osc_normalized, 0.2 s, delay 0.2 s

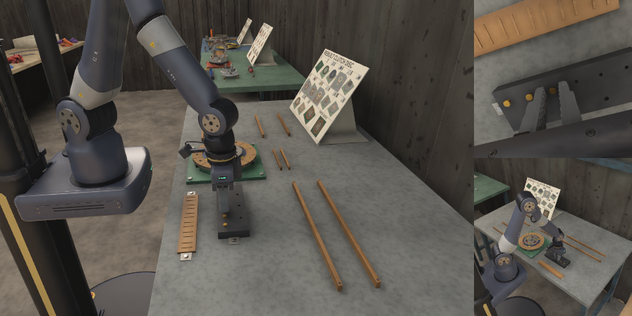R 392 -161 40, 0 0 -100, 1 100 0, 18. Base. Camera 386 -814 498, 6 89 -46, 100 -8 -3

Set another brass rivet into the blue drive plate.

[-0.006, 0.001, 0.002, 0.000, 0.000, 0.000, 1.00, 0.000, 0.000, 0.000]
